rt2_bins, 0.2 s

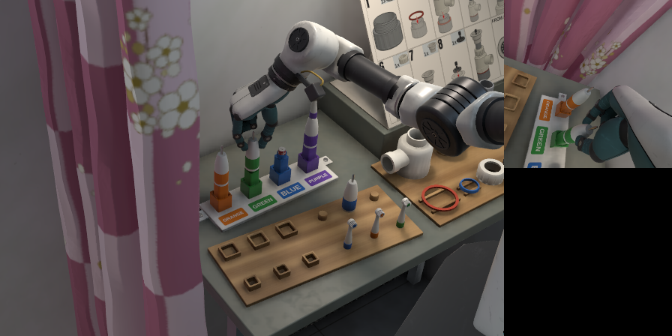R 604 -317 932, -1 -1 -100, 70 72 -2, 8, tips 16 29 124, 16 61 125, 7 45 62, -10 42 56, -22 41 51. Base. Camera -25 711 1930, 39 -64 -66, -84 -55 4

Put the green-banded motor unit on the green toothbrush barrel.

0 128 128 128 128 128 128 220 126 115 130 127 140 131 128 128 129 128 128 129 128 128 129 128 128 128
